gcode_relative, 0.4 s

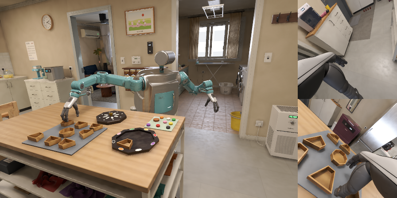R 154 -743 932, 1 0 -100, 61 -79 1, 76, tips 15 1 125, 21 93 125, 4 92 125. L 333 387 815, -19 0 -98, -98 0 19, 96, tips 15 12 123, 21 -106 124, 4 -106 125. Base. Camera 1301 -771 1337, -85 46 -28, 48 87 -4

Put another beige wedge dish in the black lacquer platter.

T1 G91 G1 X-61.6 Y-31.9 Z-7.7 A0.1 B0.0 C1.4 S76.7
